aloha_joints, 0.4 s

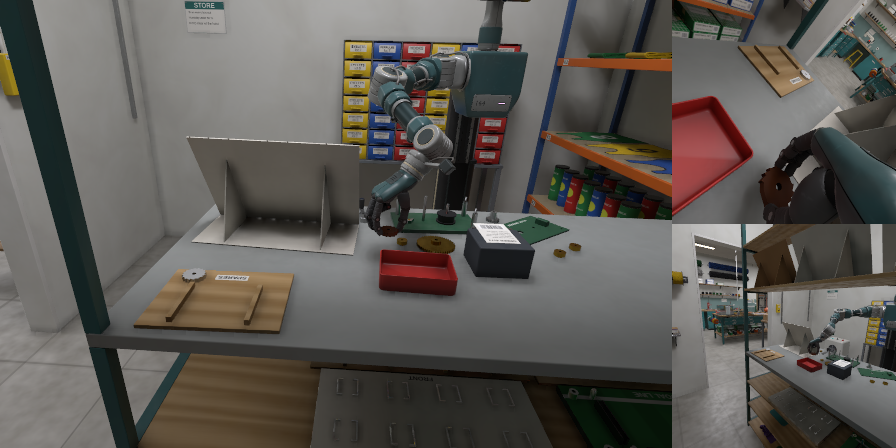R joints 84 44 -105 61 -123 76 -76, 655 -424 75, 0 0 -100, 24 -97 0, 39, tips 15 16 124, 24 70 126, 6 70 125, -10 42 56, -22 42 51. Torso joints 760. Base. Camera 1528 -601 455, -92 5 -39, 5 100 2
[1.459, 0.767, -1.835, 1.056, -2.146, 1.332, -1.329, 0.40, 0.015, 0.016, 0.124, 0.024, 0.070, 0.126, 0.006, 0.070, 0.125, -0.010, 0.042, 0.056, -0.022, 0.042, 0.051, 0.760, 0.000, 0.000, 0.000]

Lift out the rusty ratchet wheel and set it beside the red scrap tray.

[1.395, 0.735, -1.842, 0.996, -2.161, 1.267, -1.306, 0.25, 0.016, 0.029, 0.122, 0.023, 0.062, 0.124, 0.006, 0.064, 0.123, -0.011, 0.042, 0.056, -0.022, 0.042, 0.051, 0.760, 0.000, 0.000, 0.000]
